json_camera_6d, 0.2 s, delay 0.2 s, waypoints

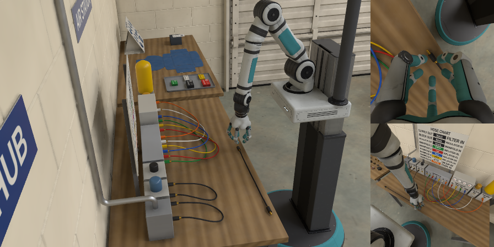R 283 76 1959, 3 80 60, 16 58 -80, 45, tips 0 -30 147, 29 -9 147, 18 24 147, -18 25 146, -29 -9 146. Base. Camera 1118, -5 -87 -49
{"arm": {"position": [0.283, 0.076, 1.959], "rotation": [0.987, -0.120, 0.108, 0.158, 0.584, -0.796], "gripper": 0.045, "thumb": [0.000, -0.030, 0.147], "index": [0.029, -0.009, 0.147], "middle": [0.018, 0.024, 0.147], "ring": [-0.018, 0.025, 0.146], "little": [-0.029, -0.009, 0.146]}, "base": [0.000, 0.000, 0.000]}

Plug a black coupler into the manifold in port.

{"arm": {"position": [0.282, 0.080, 1.961], "rotation": [0.985, -0.122, 0.123, 0.172, 0.590, -0.789], "gripper": 0.045, "thumb": [0.000, -0.030, 0.147], "index": [0.029, -0.009, 0.146], "middle": [0.018, 0.025, 0.146], "ring": [-0.018, 0.025, 0.146], "little": [-0.029, -0.009, 0.146]}, "base": [0.001, 0.000, -0.001]}
